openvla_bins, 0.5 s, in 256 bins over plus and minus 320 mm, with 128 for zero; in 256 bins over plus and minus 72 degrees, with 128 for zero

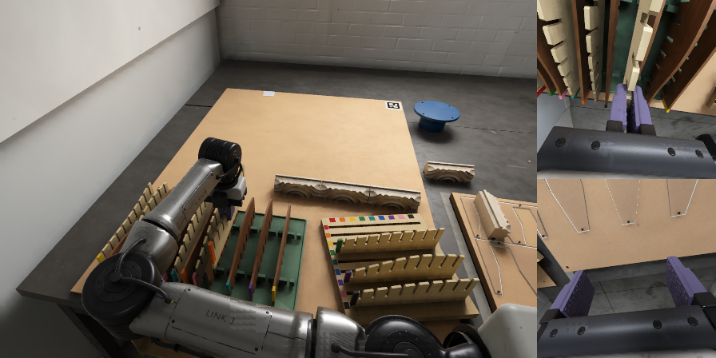R 807 178 614, 1 77 64, 98 12 -16, 94. L -104 83 786, 0 77 64, 98 12 -15, 6. Camera 756, -1 -77 -64

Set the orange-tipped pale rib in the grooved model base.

128 128 128 128 128 128 255 168 118 129 130 153 148 0
